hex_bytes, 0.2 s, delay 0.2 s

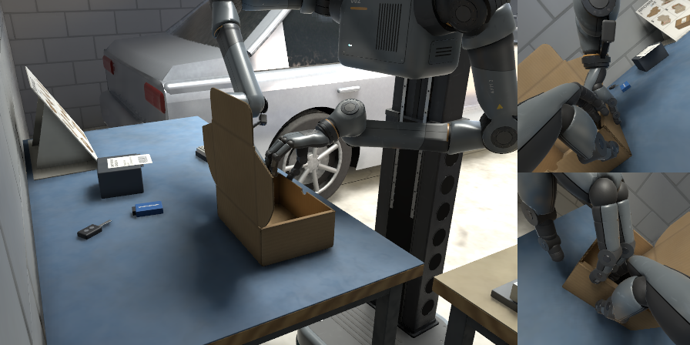R -15 466 1005, 1 100 1, 40 0 -92, 7, tips 16 39 123, 25 62 124, 6 63 121, -14 63 120. L 50 422 1035, -42 89 -16, 83 45 32, 45, tips 17 -16 123, 26 -77 125, 6 -78 124, -15 -78 121. Base. Camera 1306, 0 38 93, 100 1 0

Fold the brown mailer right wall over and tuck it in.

80D7F0805800800800FFF80280E7F27FE7F07F88007EF7F88017F17F68037B776D7F88058128D7800800800800800800800800800800800800800800800
